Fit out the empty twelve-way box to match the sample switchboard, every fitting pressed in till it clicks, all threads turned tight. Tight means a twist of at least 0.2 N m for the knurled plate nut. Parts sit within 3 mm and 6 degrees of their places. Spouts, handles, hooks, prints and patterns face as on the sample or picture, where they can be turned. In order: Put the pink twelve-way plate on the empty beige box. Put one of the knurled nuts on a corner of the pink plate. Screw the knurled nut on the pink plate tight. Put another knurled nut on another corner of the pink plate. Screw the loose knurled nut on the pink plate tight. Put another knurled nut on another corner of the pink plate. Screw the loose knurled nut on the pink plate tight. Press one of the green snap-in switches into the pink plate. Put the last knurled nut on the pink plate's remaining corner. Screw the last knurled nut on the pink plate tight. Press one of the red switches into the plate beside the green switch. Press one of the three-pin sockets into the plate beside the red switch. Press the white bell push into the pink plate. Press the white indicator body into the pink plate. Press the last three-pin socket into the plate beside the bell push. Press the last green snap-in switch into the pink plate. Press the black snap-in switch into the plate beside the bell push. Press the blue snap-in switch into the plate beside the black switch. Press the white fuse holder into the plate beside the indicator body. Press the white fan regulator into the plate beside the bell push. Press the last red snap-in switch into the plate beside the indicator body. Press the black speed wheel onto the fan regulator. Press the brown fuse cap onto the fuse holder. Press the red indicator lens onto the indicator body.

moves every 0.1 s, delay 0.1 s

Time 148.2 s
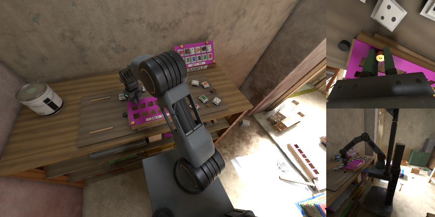C555 R457652369501600500568500573017e496554312

R500500500500558500500
R500500500499558500500
R500500500499558500500
R500500500499558500500
R500500500499558500500
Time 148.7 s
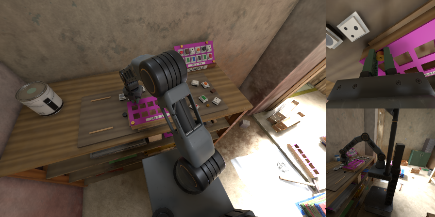C555 R457652369500600500596500473017e497554313

R500500500499558500500
R499500500499558500500
R499500500499558500500
R499500500499558500500
R499500501499558501500
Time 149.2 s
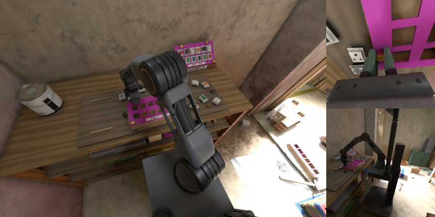C555 R457652369500600500520500402017e496554312

R499500501499554501500
R499500501499534501500
hold
hold
hold
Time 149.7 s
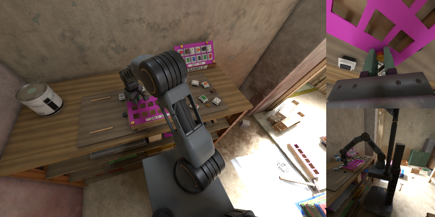C555 R457652369500600500451500413017e497554312

hold
R499500501499502501511
hold
hold
hold
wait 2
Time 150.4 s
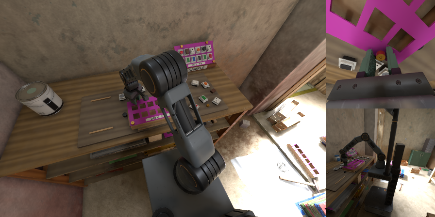C555 R457652369500600500449500414028e497554312

R501499500500500500500
R500494500
R500489500
R500485500
R501485500500499500500
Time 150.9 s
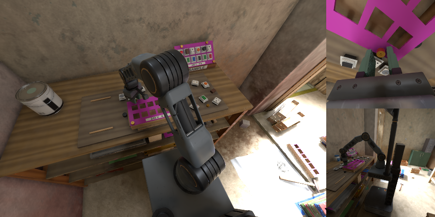C555 R457649369499600500449500414028e497553312

R505489500500495500500
R511495501500488500523
R522499503500475500500
R532500504500464500500
R539500504500456500500
